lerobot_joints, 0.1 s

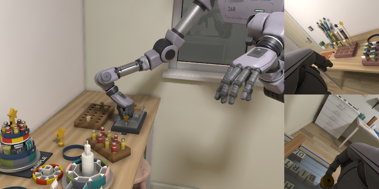R joints 23 16 50 38 -107 -142, 372 -368 73, -5 1 -100, -67 74 4, 10, tips 14 29 124, 22 63 126, 5 43 73, -11 40 65, -27 38 59. L joints 3 -4 138 -3 -94 -3, 440 260 394, 17 0 -99, -99 0 -17, 96, tips 15 12 123, 26 -105 124, 5 -106 125, -16 -106 122, -40 -102 103. Torso joints 749. Base. Camera 1025 656 620, -55 -76 -33, -82 57 5
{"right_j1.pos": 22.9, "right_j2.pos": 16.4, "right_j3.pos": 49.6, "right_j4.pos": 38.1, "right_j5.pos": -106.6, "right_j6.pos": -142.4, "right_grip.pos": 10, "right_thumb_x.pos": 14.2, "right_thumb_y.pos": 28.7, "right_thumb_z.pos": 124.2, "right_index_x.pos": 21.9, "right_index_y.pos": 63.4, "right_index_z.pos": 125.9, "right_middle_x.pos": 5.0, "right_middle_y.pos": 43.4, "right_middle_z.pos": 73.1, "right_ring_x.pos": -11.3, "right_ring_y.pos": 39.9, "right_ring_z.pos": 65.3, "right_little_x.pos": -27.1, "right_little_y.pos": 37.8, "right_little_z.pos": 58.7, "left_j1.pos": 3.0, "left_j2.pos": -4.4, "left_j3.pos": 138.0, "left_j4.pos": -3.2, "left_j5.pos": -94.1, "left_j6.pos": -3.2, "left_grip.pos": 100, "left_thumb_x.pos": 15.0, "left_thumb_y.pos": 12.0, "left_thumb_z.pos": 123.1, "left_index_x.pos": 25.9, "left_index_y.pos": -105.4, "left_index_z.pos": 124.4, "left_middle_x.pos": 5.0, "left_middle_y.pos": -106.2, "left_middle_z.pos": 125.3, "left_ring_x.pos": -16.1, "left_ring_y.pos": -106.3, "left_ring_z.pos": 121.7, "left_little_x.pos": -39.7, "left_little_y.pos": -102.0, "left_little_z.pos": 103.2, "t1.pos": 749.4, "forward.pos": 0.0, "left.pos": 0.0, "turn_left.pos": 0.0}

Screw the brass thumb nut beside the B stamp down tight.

{"right_j1.pos": 14.5, "right_j2.pos": 22.8, "right_j3.pos": 60.8, "right_j4.pos": 57.2, "right_j5.pos": -96.9, "right_j6.pos": -117.9, "right_grip.pos": 0, "right_thumb_x.pos": 17.5, "right_thumb_y.pos": 49.8, "right_thumb_z.pos": 117.2, "right_index_x.pos": 19.9, "right_index_y.pos": 41.9, "right_index_z.pos": 116.9, "right_middle_x.pos": 5.0, "right_middle_y.pos": 43.4, "right_middle_z.pos": 70.1, "right_ring_x.pos": -11.3, "right_ring_y.pos": 39.9, "right_ring_z.pos": 62.4, "right_little_x.pos": -27.1, "right_little_y.pos": 37.8, "right_little_z.pos": 56.1, "left_j1.pos": 3.0, "left_j2.pos": -4.5, "left_j3.pos": 138.0, "left_j4.pos": -3.3, "left_j5.pos": -94.1, "left_j6.pos": -3.3, "left_grip.pos": 100, "left_thumb_x.pos": 15.0, "left_thumb_y.pos": 12.0, "left_thumb_z.pos": 123.1, "left_index_x.pos": 25.9, "left_index_y.pos": -105.4, "left_index_z.pos": 124.4, "left_middle_x.pos": 5.0, "left_middle_y.pos": -106.2, "left_middle_z.pos": 125.3, "left_ring_x.pos": -16.1, "left_ring_y.pos": -106.3, "left_ring_z.pos": 121.7, "left_little_x.pos": -39.7, "left_little_y.pos": -102.0, "left_little_z.pos": 103.2, "t1.pos": 749.4, "forward.pos": -0.1, "left.pos": -0.1, "turn_left.pos": 0.0}
